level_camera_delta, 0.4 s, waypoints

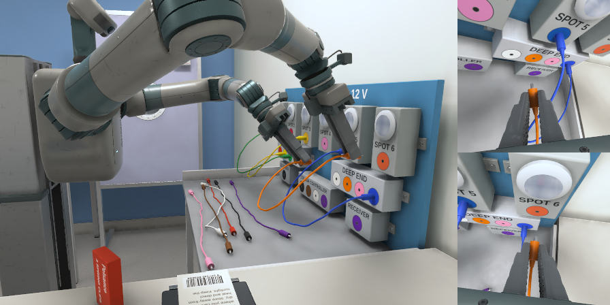R 284 129 709, 49 87 9, 17 0 -99, 14. L 217 183 889, 59 72 -37, 19 -56 -81, 14. Base. Camera 388, 0 18 98, 100 0 0

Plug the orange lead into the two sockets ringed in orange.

R514516500500497500486 L551558463498502498486 B500500500
